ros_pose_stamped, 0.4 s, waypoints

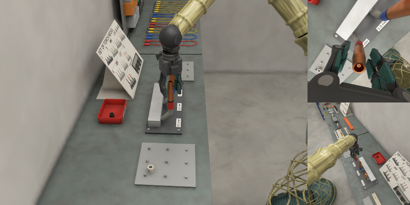R 727 -194 189, 1 0 -100, -96 -26 -1, 50. Base. Camera 825 869 879, -2 -82 -58, -100 6 -5
pose: {position: {x: 0.7266, y: -0.1942, z: 0.1889}, orientation: {x: -0.795, y: 0.607, z: -0.004, w: 0.003}}
gripper: {position: 0.0504}
base: {forward: 0.0000, left: 0.0000, turn_left: 0.000}

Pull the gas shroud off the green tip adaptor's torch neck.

pose: {position: {x: 0.7268, y: -0.1947, z: 0.1868}, orientation: {x: -0.796, y: 0.606, z: -0.002, w: 0.002}}
gripper: {position: 0.0499}
base: {forward: -0.0001, left: 0.0000, turn_left: 0.000}
